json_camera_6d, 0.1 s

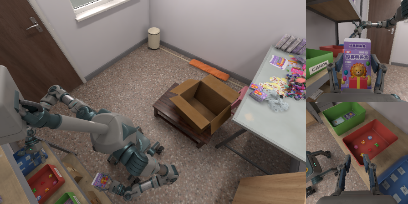R -771 408 861, 21 96 18, -96 23 -15, 36. L -363 530 858, -90 -44 -2, 37 -78 51, 71. Base. Camera 1682, -1 -56 -83
{"right": {"position": [-0.771, 0.408, 0.861], "rotation": [0.186, 0.141, -0.972, -0.961, 0.234, -0.150], "gripper": 0.036}, "left": {"position": [-0.363, 0.530, 0.858], "rotation": [0.239, -0.450, -0.860, 0.369, -0.777, 0.509], "gripper": 0.071}, "base": [0.000, 0.000, 0.000]}

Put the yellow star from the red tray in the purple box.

{"right": {"position": [-0.771, 0.411, 0.861], "rotation": [0.202, 0.163, -0.966, -0.958, 0.237, -0.161], "gripper": 0.036}, "left": {"position": [-0.363, 0.530, 0.859], "rotation": [0.238, -0.450, -0.861, 0.369, -0.778, 0.509], "gripper": 0.066}, "base": [0.000, 0.000, 0.000]}
